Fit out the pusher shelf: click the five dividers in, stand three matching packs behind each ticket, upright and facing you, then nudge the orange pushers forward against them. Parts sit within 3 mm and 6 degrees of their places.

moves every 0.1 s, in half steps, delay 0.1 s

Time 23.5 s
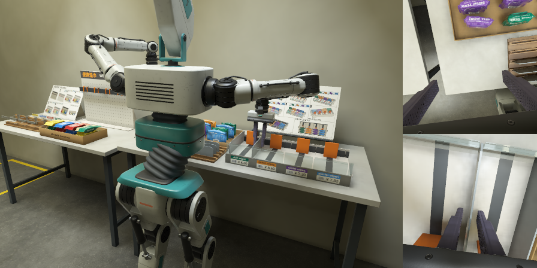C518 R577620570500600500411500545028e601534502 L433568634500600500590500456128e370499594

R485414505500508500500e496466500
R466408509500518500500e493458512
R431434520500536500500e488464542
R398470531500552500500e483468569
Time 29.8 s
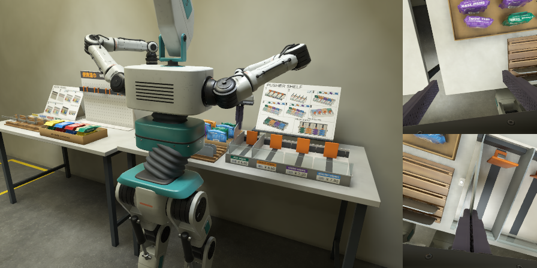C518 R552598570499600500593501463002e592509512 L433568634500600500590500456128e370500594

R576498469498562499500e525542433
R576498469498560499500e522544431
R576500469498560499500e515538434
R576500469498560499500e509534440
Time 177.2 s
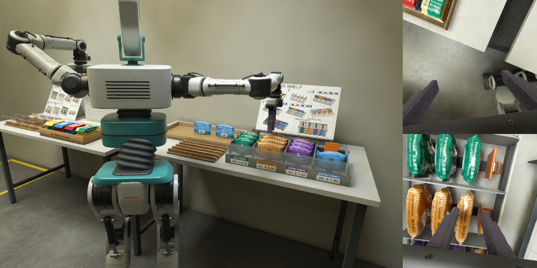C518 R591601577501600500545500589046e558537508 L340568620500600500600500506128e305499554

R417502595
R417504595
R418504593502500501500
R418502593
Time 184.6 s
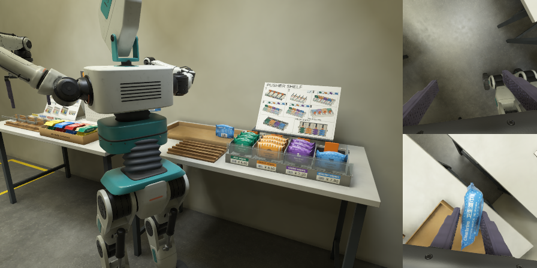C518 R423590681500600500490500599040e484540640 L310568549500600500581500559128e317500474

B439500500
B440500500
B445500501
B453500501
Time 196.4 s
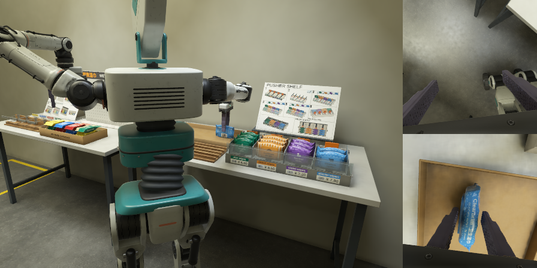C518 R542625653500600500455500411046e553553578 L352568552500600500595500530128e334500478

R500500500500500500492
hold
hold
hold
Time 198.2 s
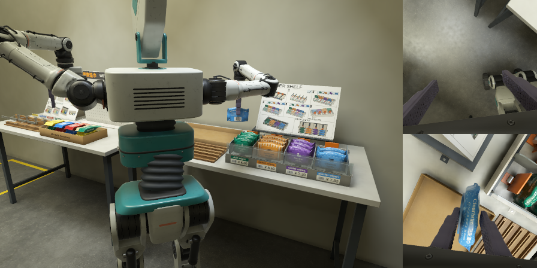C518 R559591624500600501496501400040e578542557 L352568552500600500595500530128e335500478

R576498404497438501500
R577500411497436501500
R578500421498436499500e526494413
R578498424498438499500e518500419
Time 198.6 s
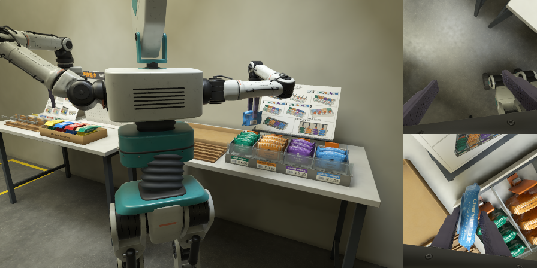C518 R576591603500600500542500409040e589540534 L352568552500600500595500530128e334500478

R578498428499438502500
R578498431499436502500
R579498434498436499500
R578498435499436497500
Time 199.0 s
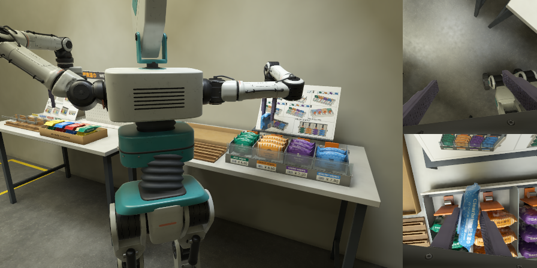C518 R593590588499600500579501439040e592539516 L352568552500600500595500530128e334500478

R579498438500436500500
R578498440500436500500e495482452
R578498440500436500500e496486462
R578496440501436498500
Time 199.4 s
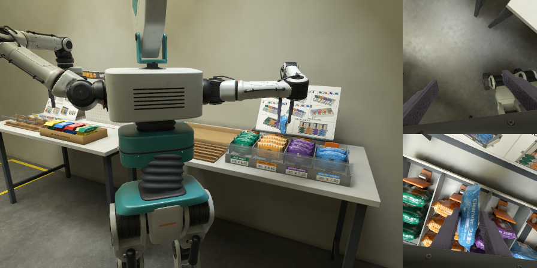C518 R610590574499600500598501483040e591537504 L352568552500600500595500530128e335500478

R578498440501436498500
R578498440498436499500
R578498440498436499500
R578498440499436497500e498500492
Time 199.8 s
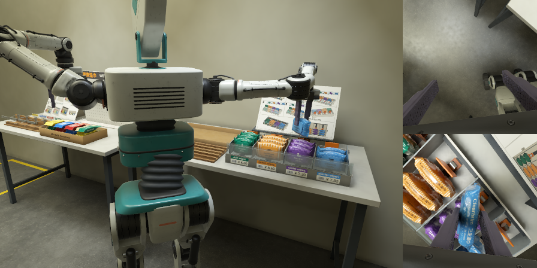C518 R628590561499600500595501530040e590536498 L352568552500600500595500530128e334499478

R578498440501436498500e502502501
R576496442500436500500e503498511
R576498442499438497500e506494518
R572498446499440497500
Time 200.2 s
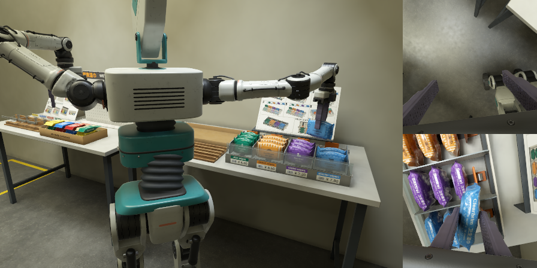C518 R645590548499600500571501571040e590535498 L352567552500600500595500530128e335500478

R555498457499452497500
R539498472498468499500
R520498487498484499500
hold
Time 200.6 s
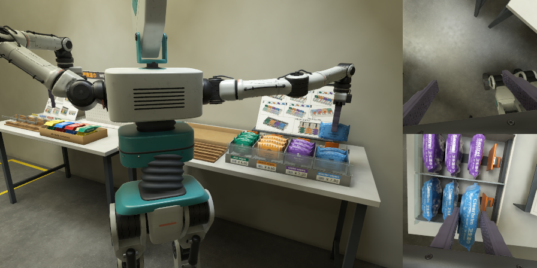C518 R656590539499600500546501589040e591534503 L352568552500600500595500530128e335500478

hold
hold
R501524503
R501552503
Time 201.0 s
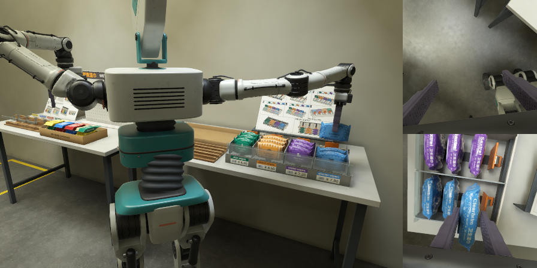C518 R656590539500600500545500589040e591534504 L352568552500600500595500530128e334500478

R499568502
R500572500
R500568500
R500560500e499530494
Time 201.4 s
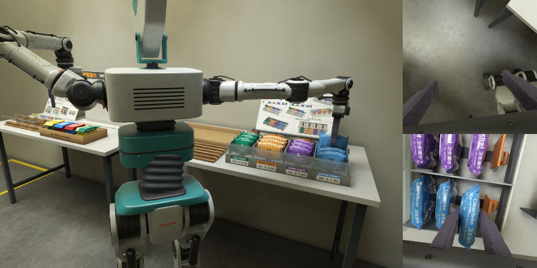C518 R656603540500600500545500589040e591539502 L352568552500600500595500530128e335500478

R500548500
R500536500
R500520500501498498500
hold
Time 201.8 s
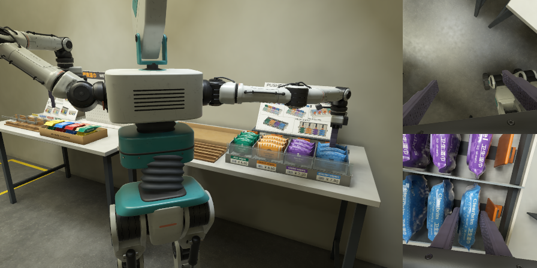C518 R656616540500600500545500589040e591545502 L352568552500600500595500530128e335500478

R498500499500500500500
R500500500
R500500500500500500506
hold
hold
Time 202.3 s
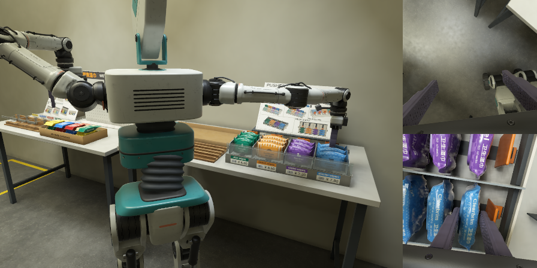C518 R656616540500600500545500589040e591545501 L352568552500600500595500530128e335500478

hold
hold
hold
R500474500
R500448500
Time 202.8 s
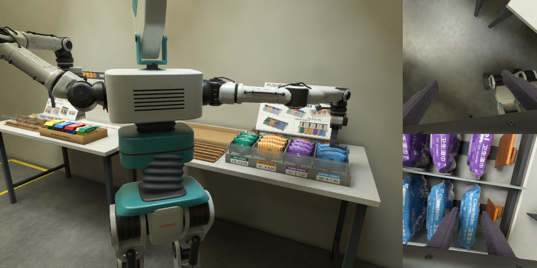C518 R656615540500600500545500589046e591545501 L352568552500600500595500530128e335500478

R498442499
R500452500
R500472500
hold
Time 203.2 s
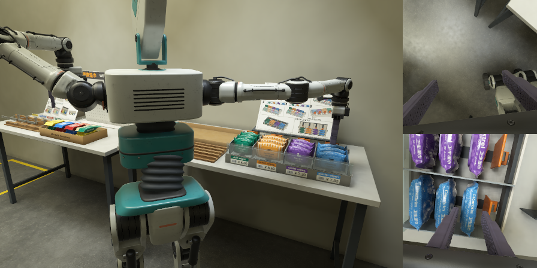C518 R656604540500600500545500589046e591540501 L352568552500600500595500530128e335500478

hold
hold
R499500509500514500540
R498498515500530500540
R495496523500544500540e505506515
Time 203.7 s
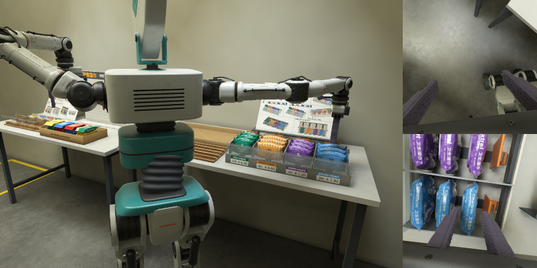C518 R656603540500600500549500587046e591539501 L352568552500600500595500530128e335500478

R492496528500554500540
R490496531500560500540
R491496530500562500540
R492496532502562501520
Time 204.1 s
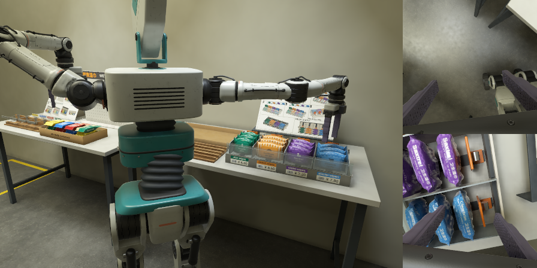C518 R654602546500600500578500562108e592540504 L352568552500600500595500530128e335500478

R492496532502562501500
R493496531500562500500
R493496531500562500500e502502520
R493496531500562500500e500506519
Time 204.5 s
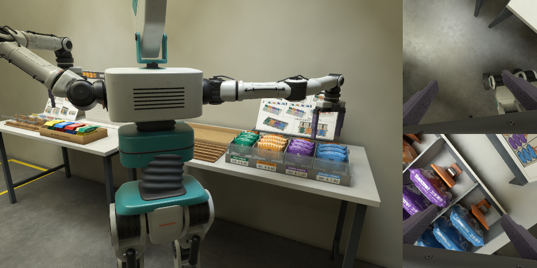C518 R652602553500600500598500520128e592539508 L352568552500600500595500530128e335500478

R493496531500560500500
R491500530500558500500
R492510528500552500500
R495532520500538500500
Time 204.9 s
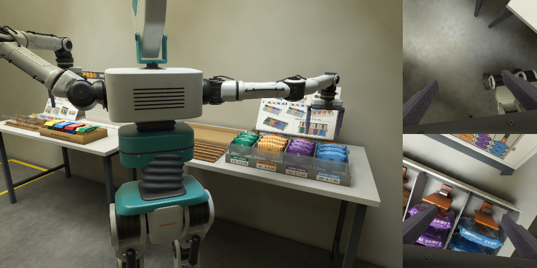C518 R651601559500600500597500474128e592539513 L352568552500600500595500530128e335500478

R496552510500524500500
R494550499
R493534489
R491516480
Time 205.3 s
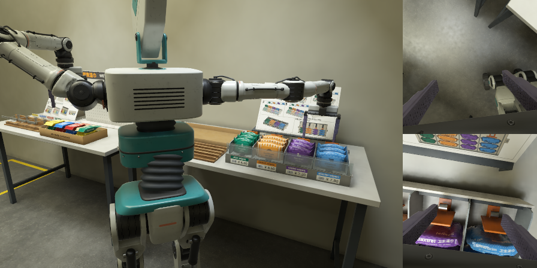C518 R649610562500600500589500455128e592541514 L352568552500600500595500530128e335500478

R490502478e499506464
R492486483500502500500
R492470486
R490446489499500502500
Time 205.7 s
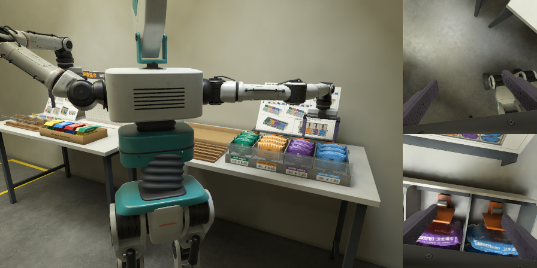C518 R648612559501600500589500455128e592542508 L352568552500600500595500530128e335500478

R483432501
R453454530
R419484554e500502488
R400496562e499508490
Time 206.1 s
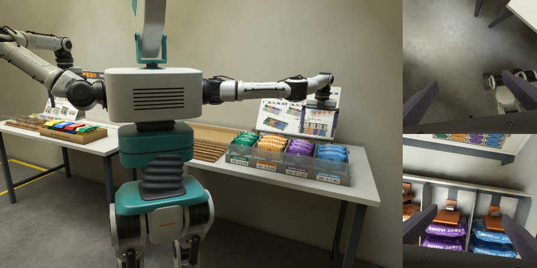C518 R642601560500600500589500455128e592539505 L352568551500600500595500530128e335500478

R395498566e501504506
R393500565e502502515
R395500566e502504523
R395500566
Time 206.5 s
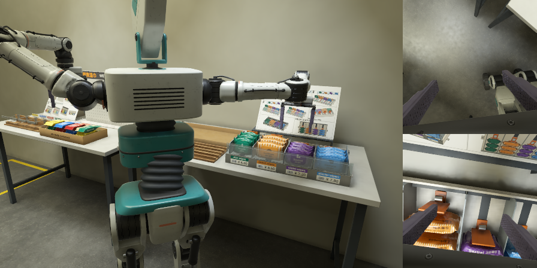C518 R620600574501600500589499455128e592540505 L352568551500600500595500530128e335500478

R396502565
R401510561
R415522553
R449544532
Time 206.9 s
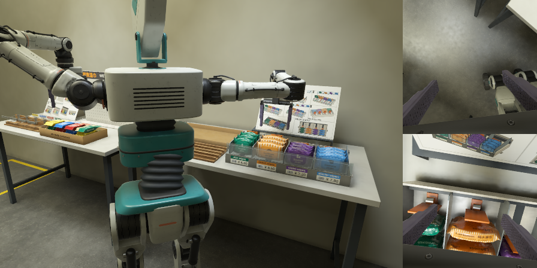C518 R597601588501600500589499455128e592540514 L352568552500600500595500530128e334499478

R482558510
R494546491
R490524482e501504479
R488508478e501506479
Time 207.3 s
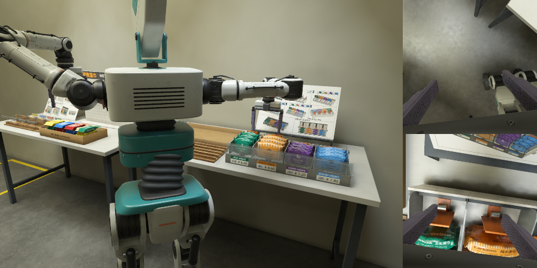C518 R590611592500600500589500455128e592539517 L352568552500600500595500530128e334499478

R490498478
R493480484
R493458484
R496434488
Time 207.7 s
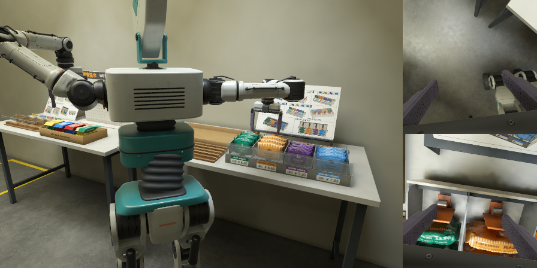C518 R588611588500600500589500455128e592540513 L352568552500600500595500530128e335500478

R490428482
R476426455e498502468
R463426427e495494440
R458428417e489464427
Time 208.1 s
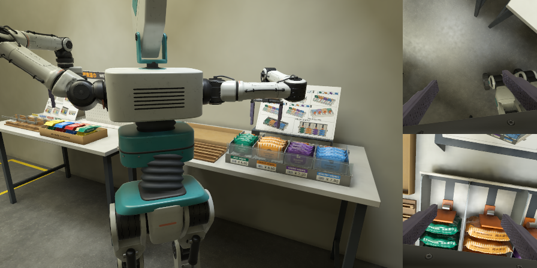C518 R585595582500600500589500455128e592539508 L352568552500600500595500530128e335500478

R459432418e482442427
R466446437e479442442
R477464457e482456461
R489482479e489476479
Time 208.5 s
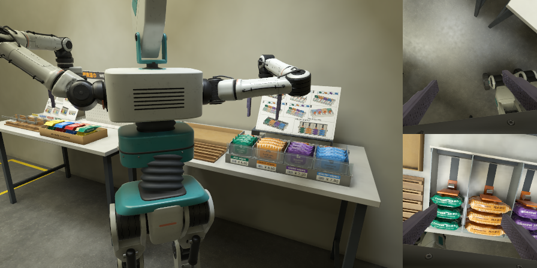C518 R577581565501600501589500455128e589530493 L352568551500600500595500530128e335500478

R497496493
hold
hold
hold
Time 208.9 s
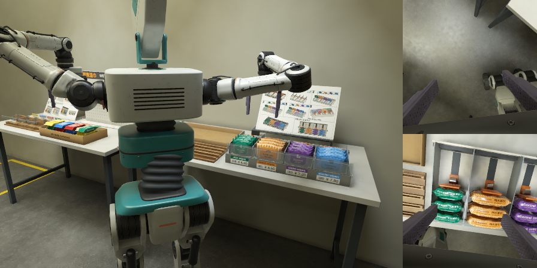C518 R576579563500600500589500455128e587527490 L352568552500600500595500530128e335500478

hold
hold
hold
hold
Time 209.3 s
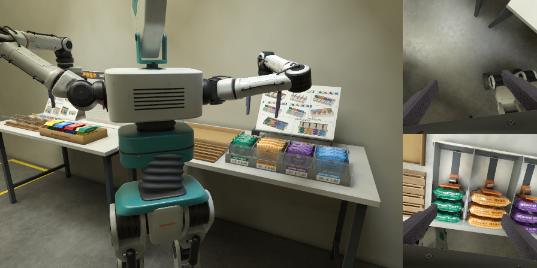C518 R576579563500600500589500455128e587527490 L352568552500600500595500530128e335500478

hold
hold
hold
hold
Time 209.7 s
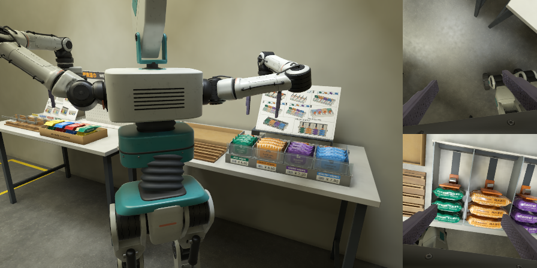C518 R576579563500600500589500455128e587527490 L352568552500600500595500530128e335500478

done
